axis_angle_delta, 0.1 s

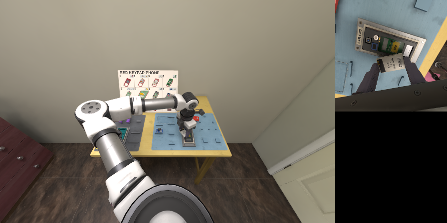R 649 -95 56, 0 0 -100, -87 -49 0, 52. Base. Head 0 43. Camera 253 0 585, 73 0 -68, 0 -100 0

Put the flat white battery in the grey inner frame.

position: 0.6 -2.0 -0.9; rotation: -0.01 -0.02 -1.00 21.3; gripper: 5.0
base: 0.0 0.0 0.0
